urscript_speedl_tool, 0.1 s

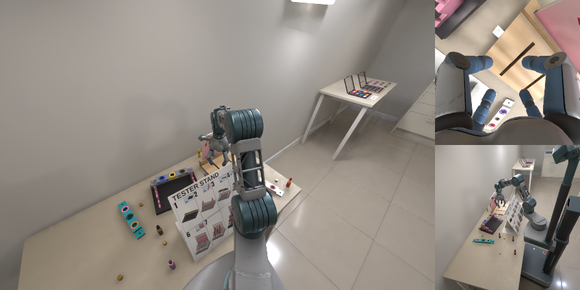R 6 632 654, 0 100 0, 80 0 60, 74, tips 0 -47 158, 46 0 158, 0 47 157, -46 0 157. Base. Camera 759, 0 63 78, 100 0 0

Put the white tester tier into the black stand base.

speedl(in_tool([-0.015, 0.176, 0.024, 0.00, 0.00, 1.12]), a=5)
rq_move(137)
set_thumb([0.000, 0.000, 0.000])
set_index([0.000, 0.000, 0.000])
set_middle([0.000, 0.000, 0.000])
set_ring([0.000, 0.000, 0.000])
set_base([0.000, 0.000, 0.00])
